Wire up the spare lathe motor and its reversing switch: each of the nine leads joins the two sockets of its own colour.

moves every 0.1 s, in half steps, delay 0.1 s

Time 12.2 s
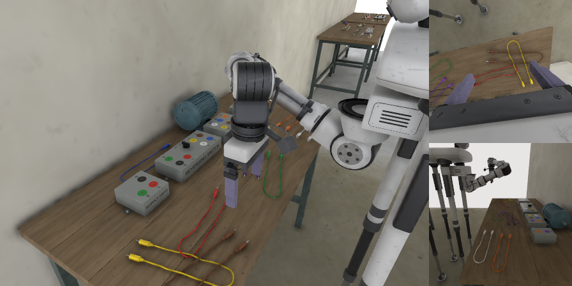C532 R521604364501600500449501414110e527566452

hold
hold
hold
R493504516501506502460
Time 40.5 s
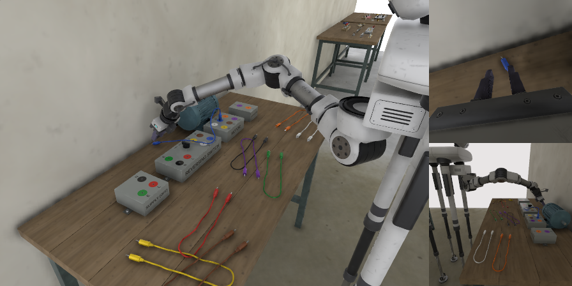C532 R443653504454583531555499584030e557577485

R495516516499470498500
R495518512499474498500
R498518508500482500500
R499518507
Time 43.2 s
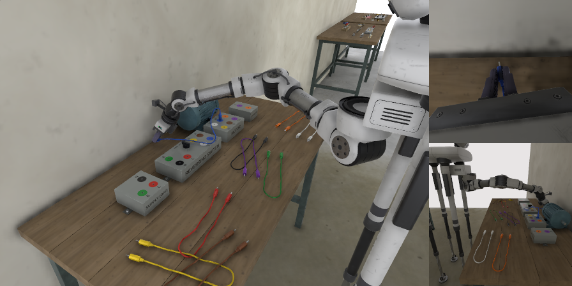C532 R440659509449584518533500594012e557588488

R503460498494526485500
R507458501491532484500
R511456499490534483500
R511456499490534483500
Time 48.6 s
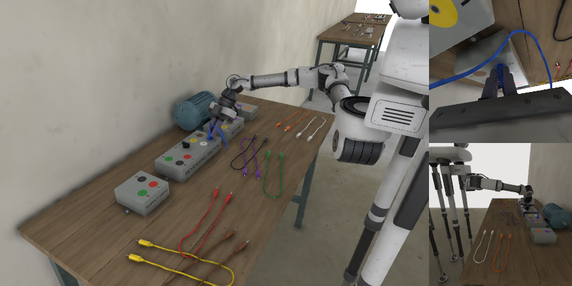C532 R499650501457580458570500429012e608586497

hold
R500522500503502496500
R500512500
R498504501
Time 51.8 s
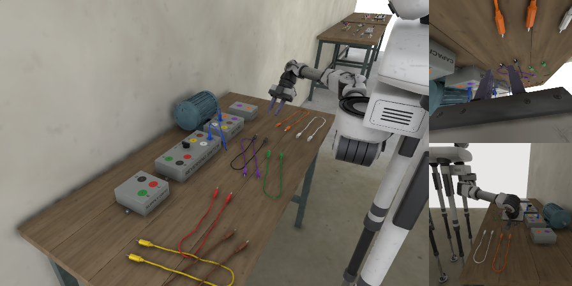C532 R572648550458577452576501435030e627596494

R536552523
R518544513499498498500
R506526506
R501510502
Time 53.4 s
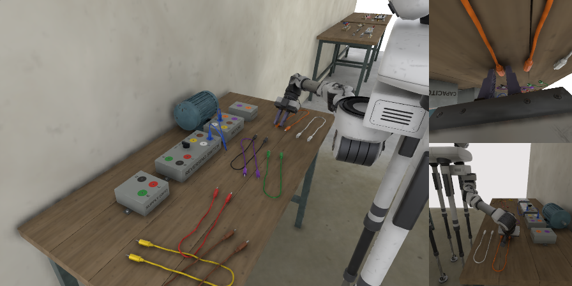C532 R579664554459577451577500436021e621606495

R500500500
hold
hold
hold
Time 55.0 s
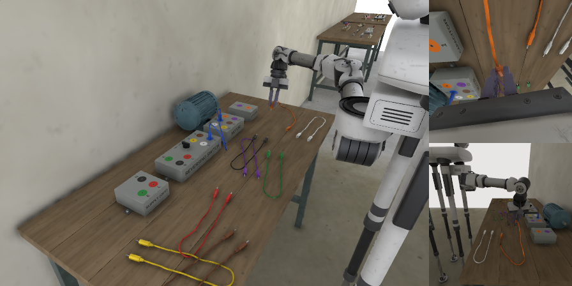C532 R569638554489595471594500467012e621582493

R465452499528474493500
R462454498529474495500
R461456499528474496500
R457458501528472496500e496480489
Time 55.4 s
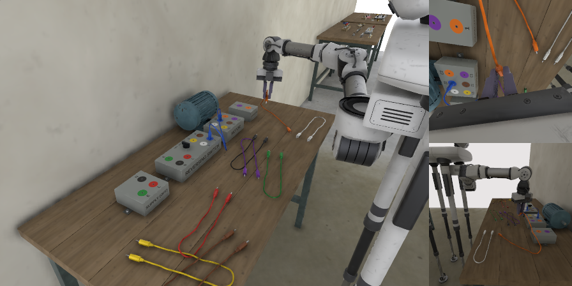C532 R562629554498599489599501486012e621572490

R454462500529474498500e503504496
R452466500530474500500e506510499
R450468500529474502500e507508501
R447474500529474502500e505512504
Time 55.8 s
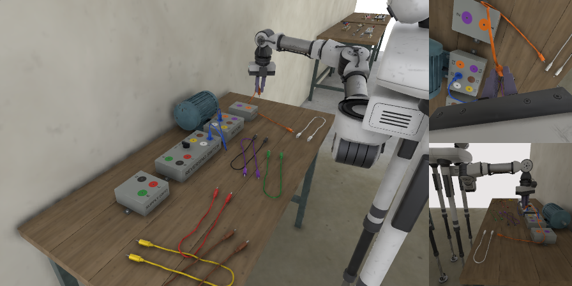C532 R552621554499600510600500505012e621570489

R444480499528474505500e504508503
R443484500528474505500e503500498
R443488500529474507500
R442492498528472509500
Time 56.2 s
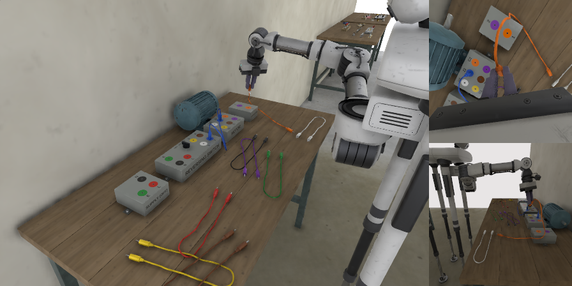C532 R540617554493595529597500524012e621571489

R442500498526472510500
R443506500526474510500
R443514500527474512500
R447524500526474513500
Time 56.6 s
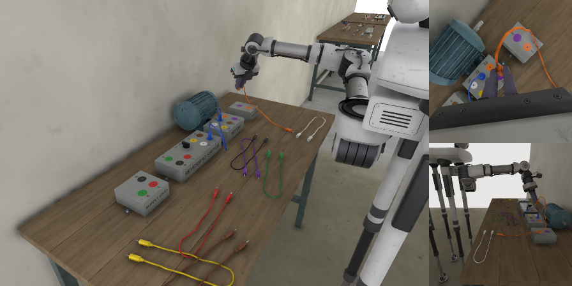C532 R528617553479587544590500543012e622572490

R454534500525474516500
R460542502525472516500
R469548501523472517500
R476550502521474518500
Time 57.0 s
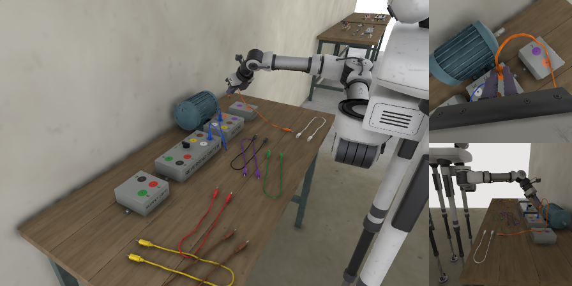C532 R518625553461575553580500560012e626579491

R484554500518480515500
R488558500512488509500
R491556500506494506500
R496552500
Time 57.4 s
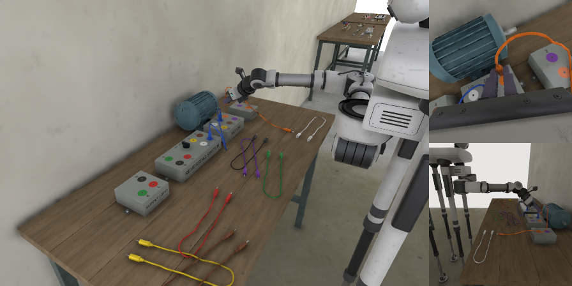C532 R515636553447565554572500570012e632591491

R500538500500500500500
R500520500
hold
R500500500
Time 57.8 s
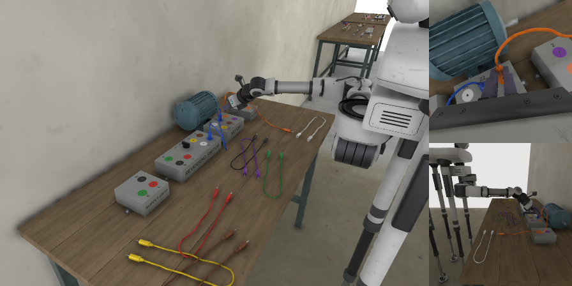C532 R515643553447565554571500570012e632597492

hold
hold
hold
R502506499
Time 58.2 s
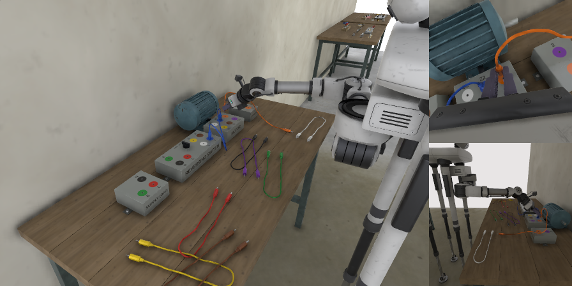C532 R515643553447565554571500570012e632597492

R505512497
R504516495
R501516497
R500514500
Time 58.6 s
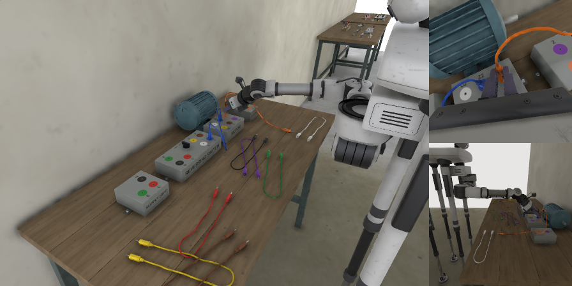C532 R515645552447565554571500570012e632598491

R501514502
R501514502
R500518500
R500524500502500499500
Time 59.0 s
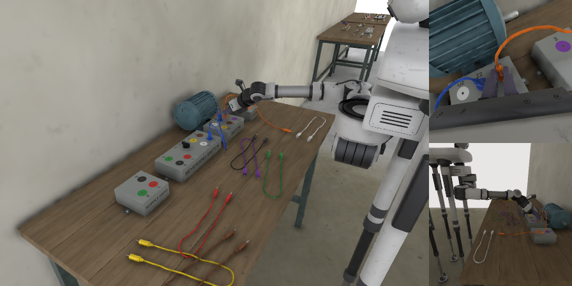C532 R515648552446565554571500570012e632600492

R500530500
R501534502
R499538503
hold
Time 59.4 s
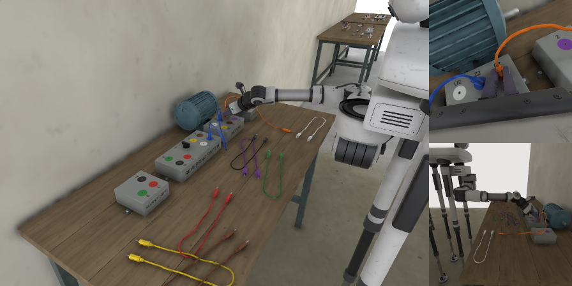C532 R515650552445563555571499571012e633603491

hold
R500522500
R500512500e493484504
R500504500
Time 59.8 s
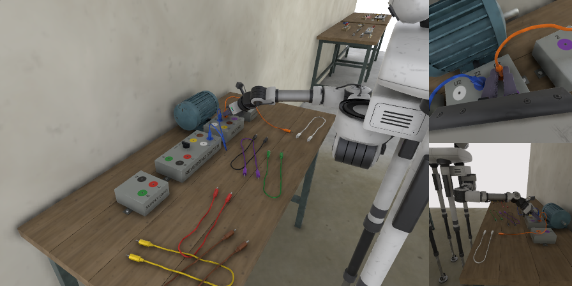C532 R515650552445563556571500571012e633604491

R500498500
R500496500
hold
hold
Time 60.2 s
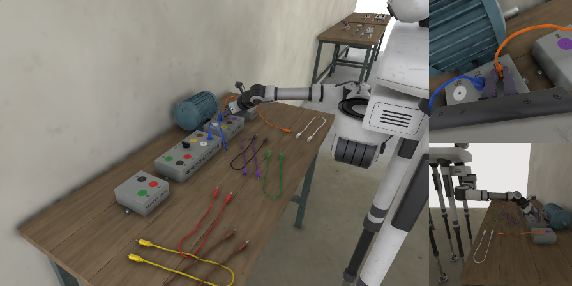C532 R515650552447565554571500570012e632601492

R500496500500500500512
hold
hold
hold
hold
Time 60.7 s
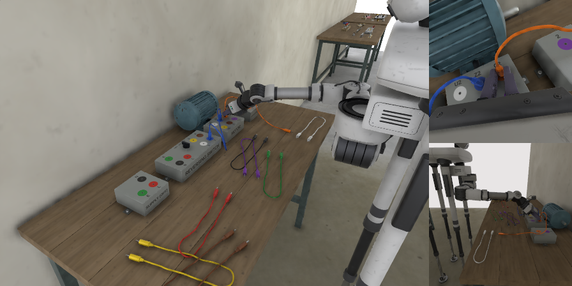C532 R515649552447565554571500570022e632601492

R502502499
R506496494
R516486484
R526474476
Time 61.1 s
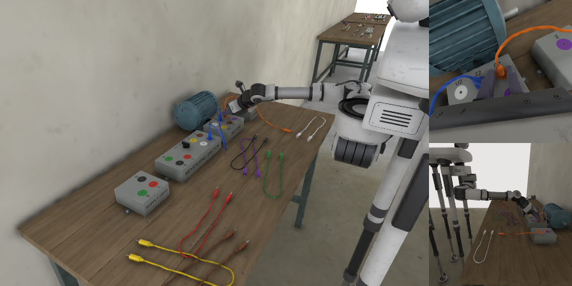C532 R516648552447565554571500570024e633601491

R529470474496498497500
R533470477491498491500
R537474480484498484500
R542476481478496478500e505434488
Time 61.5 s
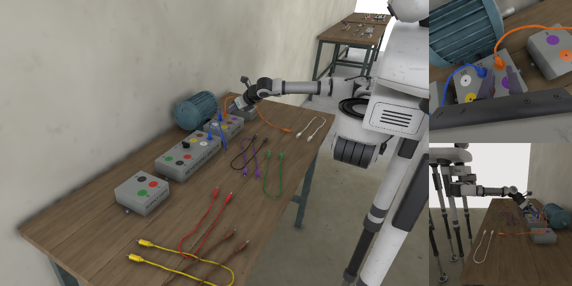C532 R523643547449569551571500571024e638595489

R548480483475496475500e500436488
R553484484474496473506
R555490488474494473500
R557494491473494472500
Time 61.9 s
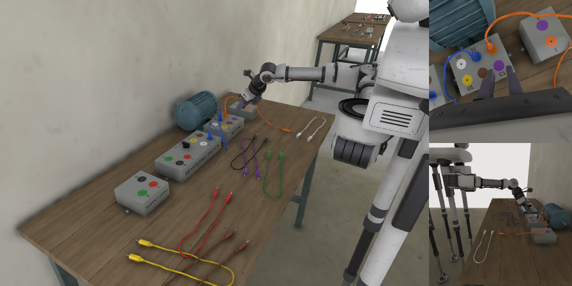C532 R533639543462585537569500573024e639583486

R558498493473496472500
R558500493473496472500
R557504496475496472500
R558506497475496472500
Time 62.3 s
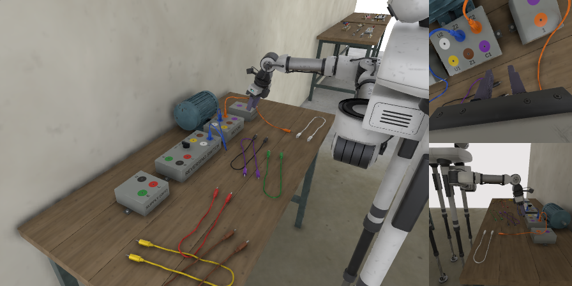C532 R545638542479596518566500575030e637578486

R558508497474496471500
R558510497474494471500
R556510498476494470500
R557512500476496470500
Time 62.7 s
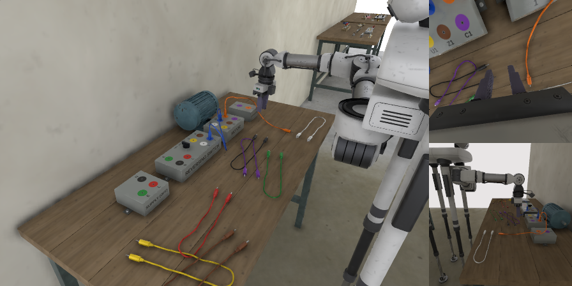C532 R557640542498600501564501577030e632577488

R556514498476496470500
R556518498476496470500
R556520501477496471500
R554524502477496471500
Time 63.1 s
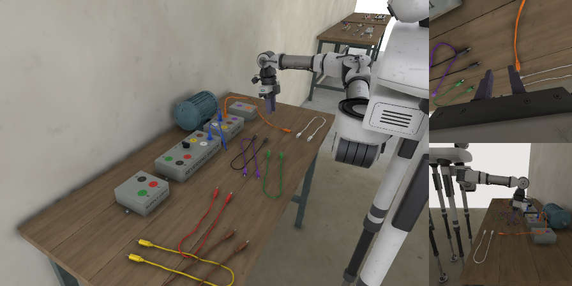C532 R569642542520597484561500579030e625577490

R553526500478494469500
R550528500478494469500
R548532500478496469500e451516516
R542538502479496471500e444514515
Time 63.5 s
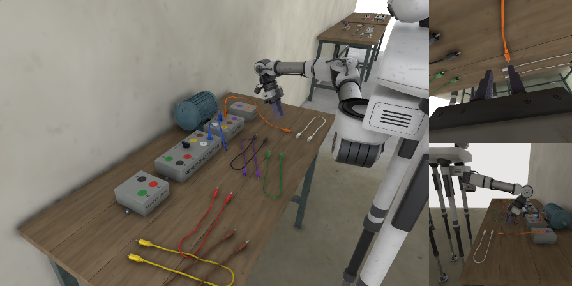C532 R580648542541586470559500581030e618581493

R535540501479496471500e437518515
R527540499484496475500e448524513
R516536500490496483500
R507528501495498491500
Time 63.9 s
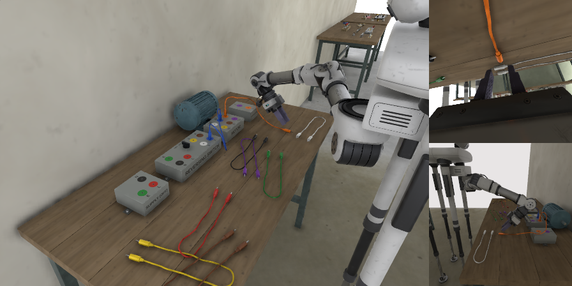C532 R587656542557572461557500582030e607585496

R503514501
hold
hold
R506510494501502502491
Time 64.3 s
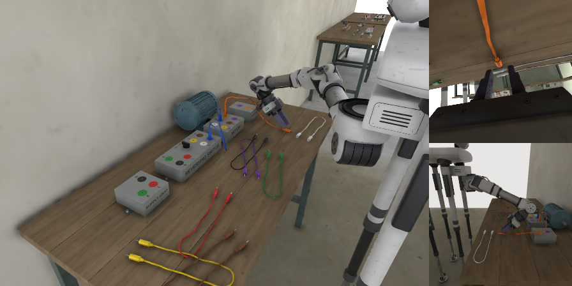C532 R587658542559570460556500583030e604588497

R510520490501504502500
R509524491
R503522494
R501516497
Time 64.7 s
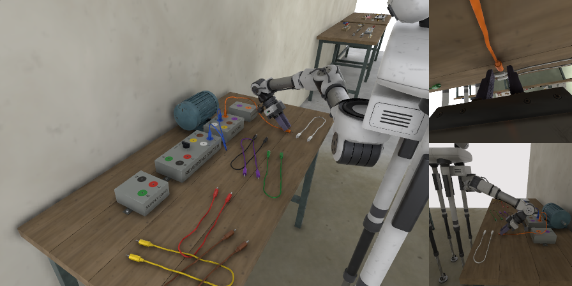C532 R589662541557571459558500582021e607589497

R502510499
R501504502
hold
hold
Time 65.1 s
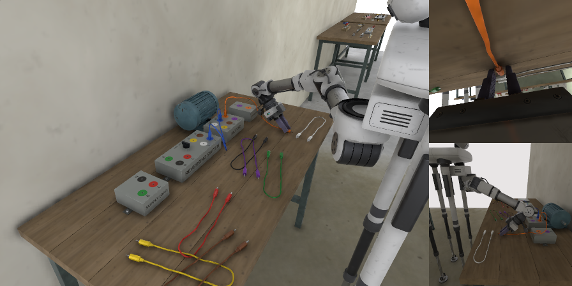C532 R589664540557571459558500582021e607590497

R500500500500500500479
hold
hold
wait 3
R500496500
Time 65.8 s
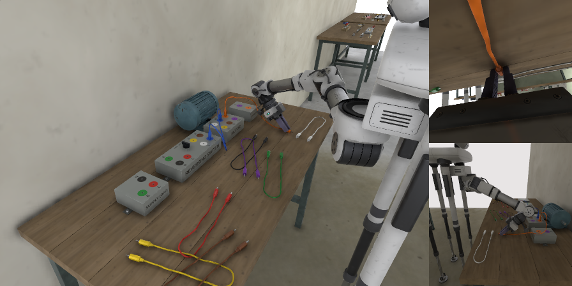C532 R589664540557571459558500582012e607590497

R497480502
R494462506502500503500
R487450510509500511500
R484450513513500520500
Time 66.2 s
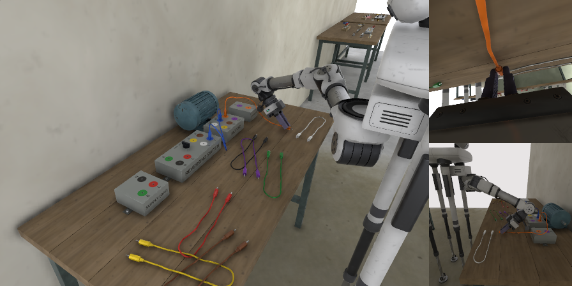C532 R588659541556572460558500582012e607588497

R477450520520498528500
R472452525522498531500
R467452527523498533500
R466456530523498533500
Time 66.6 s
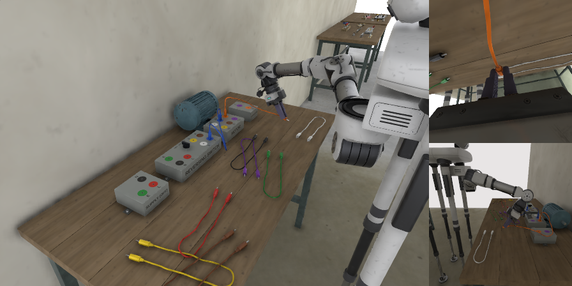C532 R583649545541587472557500582012e614578494

R465458531523498533500
R463460532521498534500
R461462533522498536500
R461464533524498535500e539498487
